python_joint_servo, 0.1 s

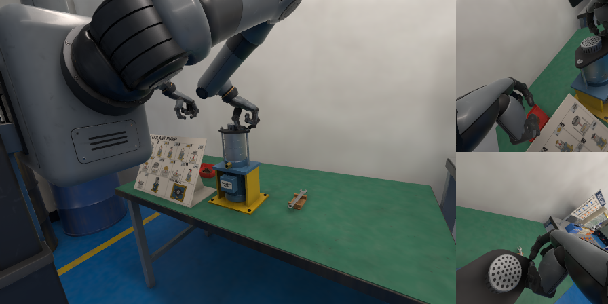R joints 110 43 -107 111 76 -82 131, 578 -50 310, 0 -1 -100, 75 -66 1, 4, tips 16 31 107, 25 59 108, 6 45 63, -13 42 57. L joints 27 77 -20 127 64 -70 37, 552 255 351, 1 0 -100, -97 26 -1, 6, tips 18 -31 108, 25 -62 109, 6 -43 74, -13 -40 67. Torso joints 679. Base. Camera -94 -499 456, 74 61 -27, 62 -78 -8
right.servo_j([1.912, 0.757, -1.862, 1.929, 1.321, -1.440, 2.279])
right.gripper.move(0.004)
right.move_thumb(0.016, 0.031, 0.107)
right.move_index(0.025, 0.059, 0.108)
right.move_middle(0.006, 0.045, 0.063)
right.move_ring(-0.013, 0.042, 0.057)
left.servo_j([0.477, 1.351, -0.349, 2.224, 1.123, -1.229, 0.641])
left.gripper.move(0.006)
left.move_thumb(0.018, -0.031, 0.108)
left.move_index(0.025, -0.062, 0.109)
left.move_middle(0.006, -0.043, 0.074)
left.move_ring(-0.013, -0.040, 0.067)
torso.move(0.679)
base.move(0.000, 0.000, 0.000)

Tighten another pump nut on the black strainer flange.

right.servo_j([1.897, 0.928, -1.920, 2.066, 1.075, -1.140, 1.908])
right.move_thumb(0.016, 0.032, 0.107)
right.move_index(0.025, 0.060, 0.108)
right.move_ring(-0.013, 0.041, 0.058)
left.servo_j([0.478, 1.349, -0.352, 2.221, 1.121, -1.228, 0.640])
left.move_thumb(0.018, -0.030, 0.108)
